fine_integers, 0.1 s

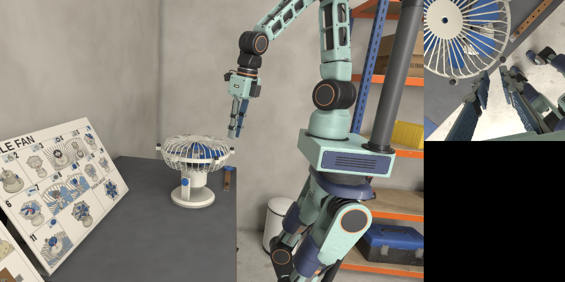R 359 97 261, 10 -7 -99, -52 -86 1, 22. Base. Camera 369 941 449, 7 -96 -26, -99 -10 7
35892,9710,26135,29844,-8280,1840,2183,0,0,0

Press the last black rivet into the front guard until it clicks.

35433,8395,25935,30080,-7503,1857,2183,-7,6,0
